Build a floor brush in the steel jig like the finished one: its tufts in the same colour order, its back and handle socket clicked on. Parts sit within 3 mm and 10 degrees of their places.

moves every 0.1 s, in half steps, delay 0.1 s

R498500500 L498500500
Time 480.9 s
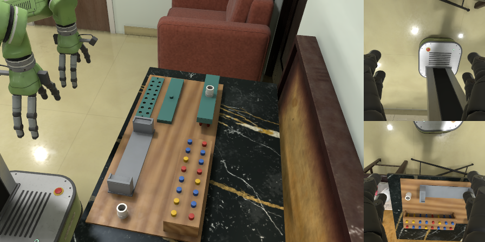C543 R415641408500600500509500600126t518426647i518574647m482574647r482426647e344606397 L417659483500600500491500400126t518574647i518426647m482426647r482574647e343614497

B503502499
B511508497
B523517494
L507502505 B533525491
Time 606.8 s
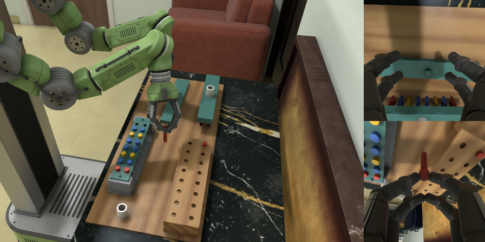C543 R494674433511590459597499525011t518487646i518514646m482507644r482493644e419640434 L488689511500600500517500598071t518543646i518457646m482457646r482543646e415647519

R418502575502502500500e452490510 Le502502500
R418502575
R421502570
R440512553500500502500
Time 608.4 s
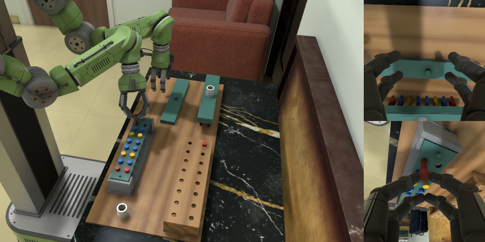C543 R470686456510590459597500524011t518487646i518514646m482507644r482493644e403642436 L489689511500600500517500598071t518543646i518457646m482457646r482543646e415647519

R498526498
R498512500
hold
hold
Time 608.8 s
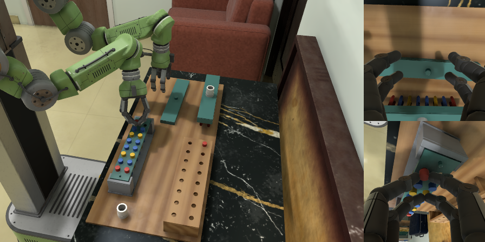C543 R470691456511590459597500524011t518487646i518514646m482507644r482493644e402644436 L488689511500600500517500598071t518543646i518457646m482457646r482543646e415647519

hold
R498502498t500504499i500495499m500499500r500501500
R498506498t500499500i500499500m500499500r500501500
Ri500501500m500501500r500499500
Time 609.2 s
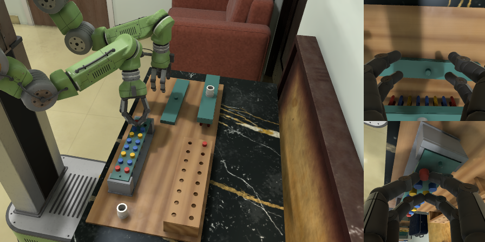C543 R470692456511591459597500524012t518486646i518514647m482507644r482493644e402644436 L488689511500600500517500598071t518543646i518457646m482457646r482543646e415647519

Rt500498500i500501500m500502500r500498500
R498498500t500498500i500502500m500503500r500497500
R498492500t500497500i500503500m500503500r500497500
R500474498t500496500i500504500m500508501r500493501
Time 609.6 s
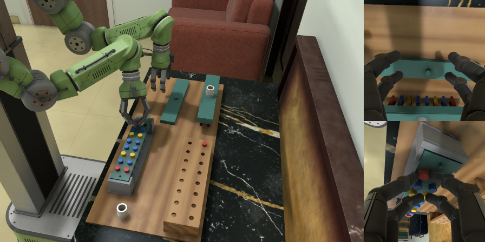C543 R470692456511591459597500524016t518484647i518516647m482509644r482491644e402644436 L488689511500600500517500598071t518543646i518457646m482457646r482543646e415647519

R509458495m500508502r500492502
R533466487500496500500m500508502r500492502
R559484477500492500500
R580494471500488500500r500497501
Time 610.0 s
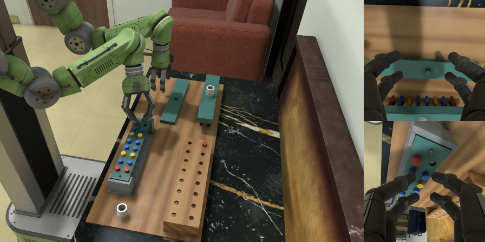C543 R475686454511591459596500526023t518480647i518519647m482517646r482483646e404642436 L488689511500600500517500598071t518543646i518457646m482457646r482543646e415647519

R589500466500488500500
R593500465500488500500
R593500465500486498500m500501500r500499500
R591500467500486498500
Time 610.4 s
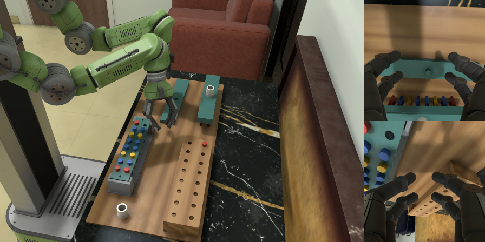C543 R495686447514591460594501535023t518480647i518519647m482519646r482481647e416640438 L489689511500600500517500598071t518543646i518457646m482457646r482543646e415647519

R591500467500486498500
R593500467500486498500
R591500467500486498500
R584500470500488498500
